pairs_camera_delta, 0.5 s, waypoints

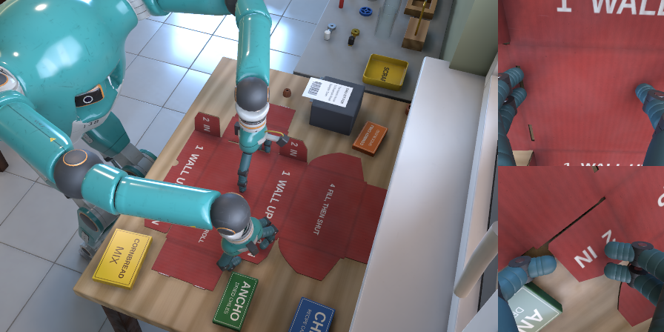R 1 185 1124, 15 43 89, 77 -61 17, 45, tips 0 -32 129, 12 29 131, -12 30 131. L 10 0 1263, 2 63 77, -37 72 -58, 117, tips 0 68 145, 12 -66 146, -12 -67 146. Base. Camera 1000, 0 -63 -78

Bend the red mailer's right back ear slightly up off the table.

R: position x=+3 y=-20 z=-13 rotation rx=+10.3 ry=+3.2 rz=-2.1 grip=-3 thumb thumb_x=+0 thumb_y=+2 thumb_z=-1 index index_x=+0 index_y=+1 index_z=+0 middle middle_x=+0 middle_y=+0 middle_z=+0 | L: position x=+1 y=+10 z=+14 rotation rx=-0.1 ry=-0.7 rz=+0.6 grip=-16 thumb thumb_x=+0 thumb_y=-3 thumb_z=+1 index index_x=+0 index_y=+4 index_z=+2 middle middle_x=+0 middle_y=+10 middle_z=+1 | base forward=+0 left=+0 turn_left=+0.0
